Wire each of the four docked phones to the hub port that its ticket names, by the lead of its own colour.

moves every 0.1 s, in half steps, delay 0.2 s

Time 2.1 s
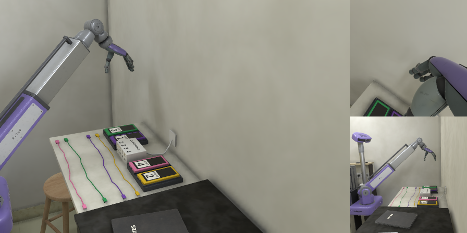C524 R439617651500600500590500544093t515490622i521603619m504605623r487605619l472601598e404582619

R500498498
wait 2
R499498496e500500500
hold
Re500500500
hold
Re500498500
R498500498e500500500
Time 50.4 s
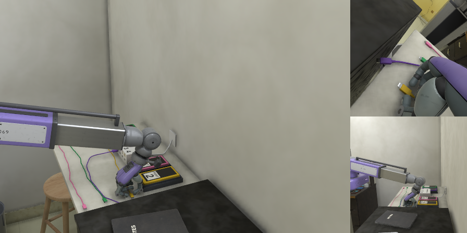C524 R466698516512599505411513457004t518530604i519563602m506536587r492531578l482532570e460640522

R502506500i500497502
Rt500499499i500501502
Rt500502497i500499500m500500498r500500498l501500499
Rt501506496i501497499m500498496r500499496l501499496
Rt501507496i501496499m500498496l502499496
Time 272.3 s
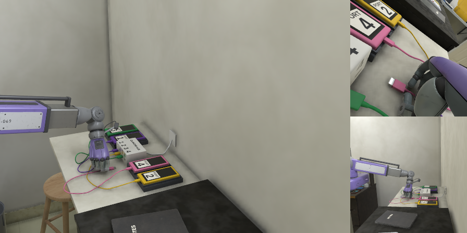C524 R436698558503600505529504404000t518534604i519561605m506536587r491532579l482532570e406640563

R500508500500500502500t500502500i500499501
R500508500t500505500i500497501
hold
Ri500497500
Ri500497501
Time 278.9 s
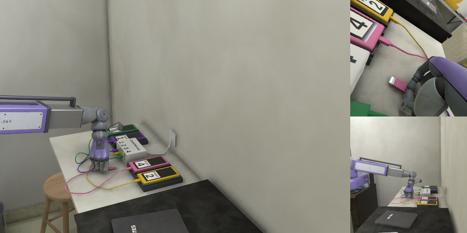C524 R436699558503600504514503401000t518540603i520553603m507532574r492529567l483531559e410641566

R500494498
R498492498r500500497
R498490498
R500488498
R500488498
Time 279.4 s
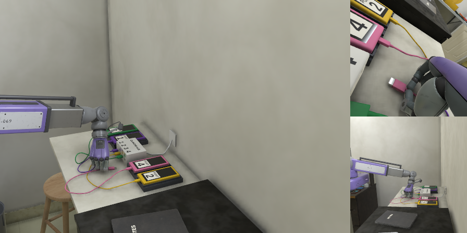C524 R436698558503600504514503401000t518540604i520553603m507533572r492529567l483531558e410641566

R500490498
hold
hold
hold
R500494500504494499500
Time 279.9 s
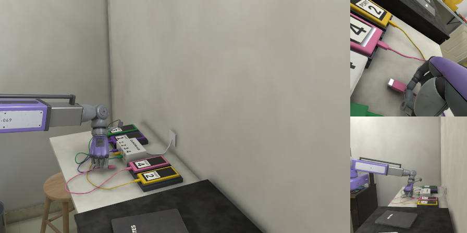C524 R436696559503600504514503401000t517540604i520553603m507533572r492529566l483531558e409639566

R502488502509490497500
R505484505513484496500
R509486509515480494500
R512490514515480494500
R513496518513482496500
R516498517511486496500
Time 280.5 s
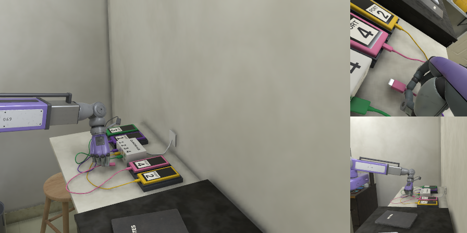C524 R437694560505599512524510404000t517540604i520553603m507533572r492529566l483531558e407635563

R516500515509490497500
R517502511
R515502506
R510502504
hold
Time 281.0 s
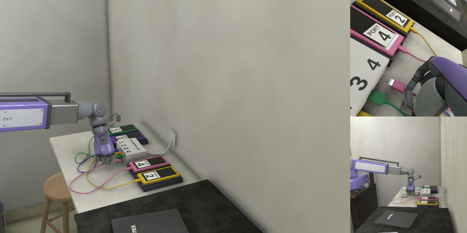C524 R441693565506598521535517408000t517540604i520553603m507533572r492529566l483531558e407634562

hold
hold
R500496498494498497500
R502496498488498496500
R502496500485498496500
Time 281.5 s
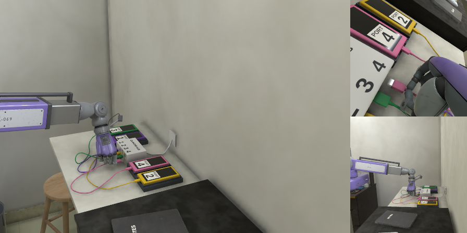C524 R442694566506598520535517408000t517540604i520553603m507533572r492529566l483531558e409635563

R502496500485498496500
R502496500485498496500
R502498500485500496500
R502498500
R502498498496500499500
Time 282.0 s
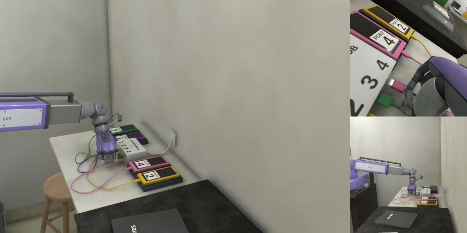C524 R443693566509599507537503407000t517540604i520553603m507533572r492529566l483531558e408637568

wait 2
R498498498
R500498498
R502500500
hold
R502500498
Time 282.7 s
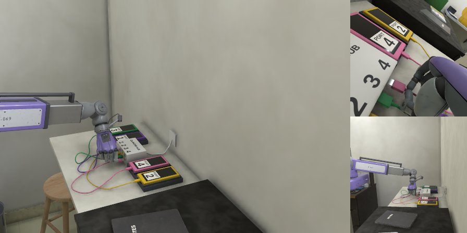C524 R444693566510599504537500407000t517540604i520553603m507533572r492529566l483531558e408638570

R504498499
hold
R504498501
hold
R502498498
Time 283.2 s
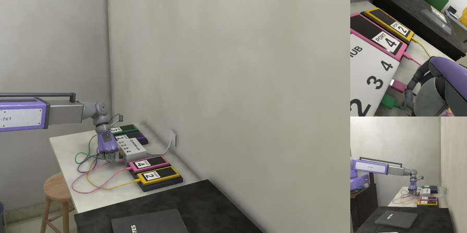C524 R444693566510599504537500407000t517540604i520553603m507533572r492529566l483531558e409638571

R502498498
hold
hold
hold
R504500501
R506500501502500500500
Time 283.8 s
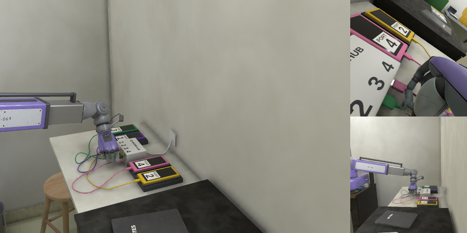C524 R445693566510599504537500407000t517540604i520553603m507533572r492529566l483531558e409638571

R506500503
R506500501504500501500
R508500503
hold
R508500503502498502500
